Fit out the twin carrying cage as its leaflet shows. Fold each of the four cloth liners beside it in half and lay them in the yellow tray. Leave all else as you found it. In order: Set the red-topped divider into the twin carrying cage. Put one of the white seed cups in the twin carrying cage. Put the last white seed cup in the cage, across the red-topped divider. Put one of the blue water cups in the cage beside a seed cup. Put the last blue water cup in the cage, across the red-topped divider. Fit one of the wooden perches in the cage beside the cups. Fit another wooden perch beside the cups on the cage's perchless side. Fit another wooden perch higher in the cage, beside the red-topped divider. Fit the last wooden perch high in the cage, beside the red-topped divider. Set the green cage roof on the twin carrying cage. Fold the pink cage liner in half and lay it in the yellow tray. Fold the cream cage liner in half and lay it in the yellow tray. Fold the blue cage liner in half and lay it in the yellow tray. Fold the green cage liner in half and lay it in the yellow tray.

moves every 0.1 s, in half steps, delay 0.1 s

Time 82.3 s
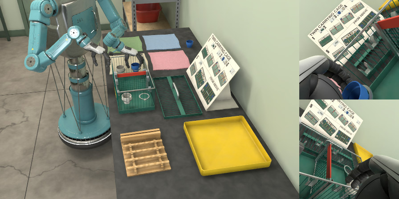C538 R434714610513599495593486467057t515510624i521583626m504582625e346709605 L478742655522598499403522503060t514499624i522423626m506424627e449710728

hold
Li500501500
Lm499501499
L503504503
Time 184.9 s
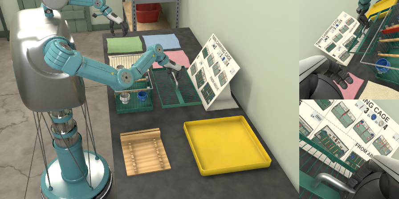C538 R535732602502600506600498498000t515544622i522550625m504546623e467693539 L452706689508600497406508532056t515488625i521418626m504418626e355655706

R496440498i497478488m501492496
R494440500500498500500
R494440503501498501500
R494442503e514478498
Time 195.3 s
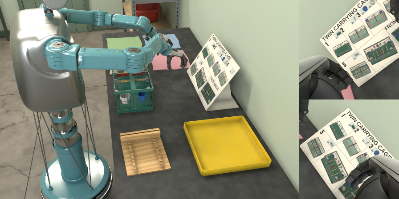C538 R537716602509599504592490539056t515511625i521582625m504582625e483659523 L522716647510599503404510474056t515488625i521418626m504418626e428673672

hold
L500500500
B500502500
B502508498
B504517496
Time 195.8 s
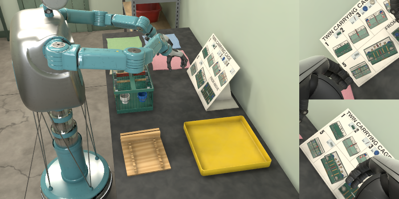C538 R537716603510599504592490539056t515511625i521582625m504582625e483659524 L522716648510599503404510474056t515488625i521418626m504418626e428673674

B506526494
B508534492
B510541491
B512548489
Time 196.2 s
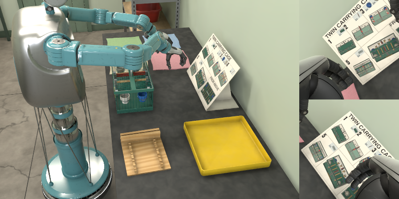C538 R536716612510599504592490537056t515511625i521582625m504582625e480659536 L522716657510599502404510476056t515488625i521418626m504418626e428673687

B514554487
B515559486
B515563486
B516566485
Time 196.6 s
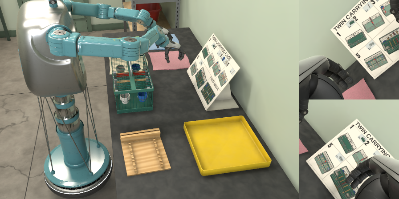C538 R535716630510599504594490533056t515511625i521582625m504582625e477659558 L523716676510599502403510479056t515488625i521418626m504418626e431673710

B517567484
B517567484
B516567485
B516565485
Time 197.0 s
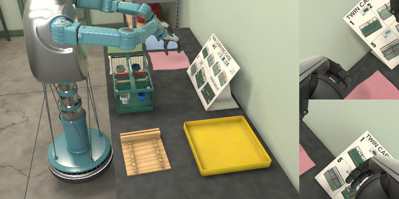C538 R535716650510599503595490529056t515511625i521582625m504582625e474659577 L525716697510599502402510483056t515488625i521418626m504418626e433673731

B515562486
B514558487
B513552488
B512546489
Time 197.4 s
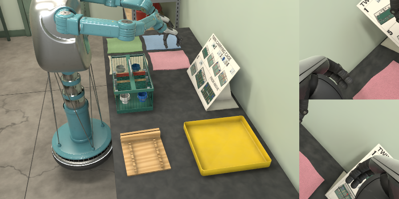C538 R536716672510599503596490525056t515511625i521582625m504582625e471659600 L527716718510599501401510488056t515488625i521418626m504418626e438673757

B510539491
B508532493
B505524495
B503515496
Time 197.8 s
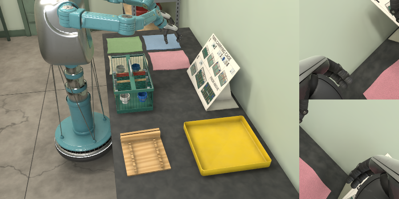C538 R537716686510599502597490522056t515511625i521582625m504582625e470659618 L530716733510599501401510491056t515488625i521418626m504418626e442673775

B501506498
hold
hold
hold
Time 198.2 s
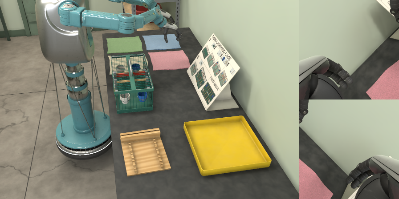C538 R537716688510599502597490522056t515511625i521582625m504582625e470659619 L530716735510599501401510491056t515488625i521418626m504418626e442673776

hold
hold
hold
R500508500 L500508500
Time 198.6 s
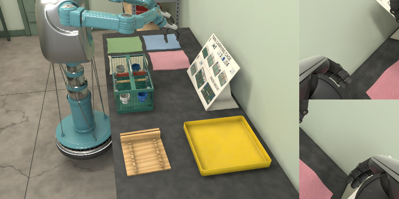C538 R537716688510599502597490522056t515511625i521582625m504582625e470659619 L530716735510599501401510491056t515488625i521418626m504418626e442673776

R500520500 L500520500
R501538499500502503500 L503538500500498503500
R503556497498502504500 L504554499
R504574499498502504500 L504574499500498506500
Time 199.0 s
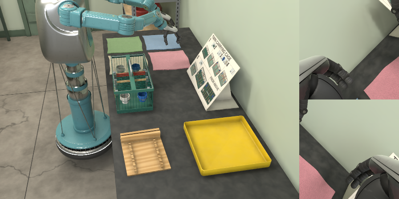C538 R537723687509600502597491521056t515511625i521582625m504582625e470663621 L530723735509600501401509490056t515488625i521418626m504418626e442676774

R503588497498502504500 L504588499500498506500
R503594497500502506500e492542530 L507594499500498506500
R504594496500502506500 L507594499498498504500
R504590499500502503500 L504592499500498503500
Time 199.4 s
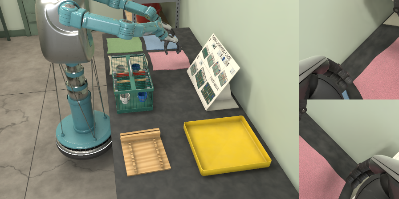C538 R538742687504600501598495520056t515511625i521582625m504582625e468672627 L532742734504600500401504489056t515488625i521418626m504418626e442683766

R501588499499502501500 L500588500
R500574500 L500572500
R500558500 L500556500500500500500
R500536500 L500538500
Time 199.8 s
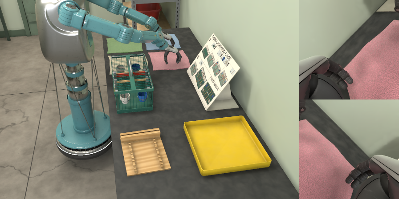C538 R538758687503600500598497519056t515511625i521582625m504582625e465681635 L532758734503600501401504488056t515488625i521418626m504418626e441688757

R500522500500500500500 L501524499
R500514500 L501514499
R500512500 L500510500
L500506500
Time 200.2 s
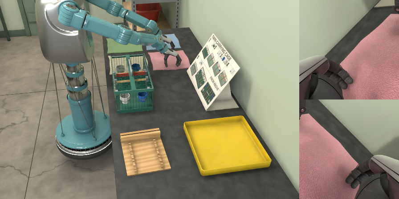C538 R538761687503600500598497519056t515511625i521582625m504582625e463683637 L532761734504600501401504488056t515488625i521418626m504418626e441688754

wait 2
Rt501500500 Lt501500500
hold
R500502500t501506500i501495501m500495500 L499502501t501496500i500505500m500506500
L500504500
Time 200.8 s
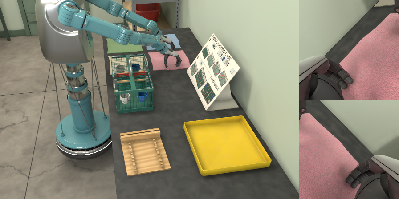C538 R538762687503600500598497519054t515512625i521581625m504581625e463683638 L532762734504600501401504488054t515488625i521419626m504419626e441689753

R500502500t500505500i500495500m500495500 Li500505500m500506500
Rt500504500i500494500m500495500 Lt500495500i500506500m500506500
Rt500504500i500494500m500495500 Lm500506500
Rt500504500i500495500m500495500 Li500506500m500507500
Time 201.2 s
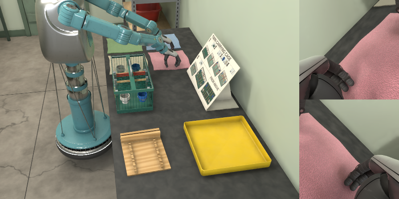C538 R538762687503600500598497519043t515515625i521573626m504574625e463684638 L532762734503600501401503488046t514487625i521426626m504426626e441688753

Rt500505500i500494500m500495500 Li500506500m500507499
R503502500t500505500i500494500m500495500 Lt501494500i500506500m500507499
Rt500506500i500494500m500495500 Li500506499m500507499
Rt500506500i500494500m500495500 Lt501494500i500506500m500506500
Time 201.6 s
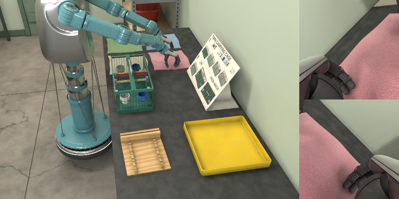C538 R538762687503600500598497519035t515518625i521567626m504569625e463684638 L532762734503600501401503488039t514486625i521432626m504433626e441688753

Rt500507500i500494500m500495500 Lt501493499i500505500m500505500
Rt500508499i500494500m500495500 Lt501492499i500505500m500505500
Rt500508499i500494500m500495500 Lt501492500i500506500m500506500
Rt500508499i500494499m500495500 Lt500493500i500506500m500506500
